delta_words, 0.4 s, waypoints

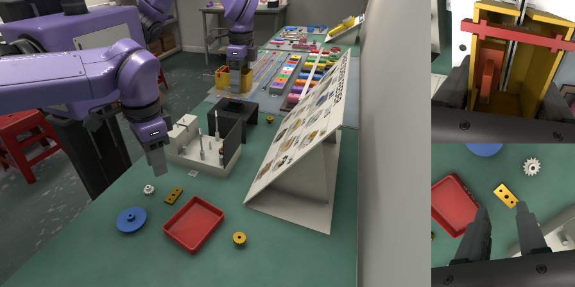R -144 340 389, 0 100 0, -53 0 85, 32. L 60 297 695, 0 100 0, 43 0 90, 64. Base. Camera 1244, -3 60 80, 100 5 0

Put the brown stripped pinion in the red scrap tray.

R right 85 up 52 away 77 cw 33 L up 1 tipaway 0 close 10
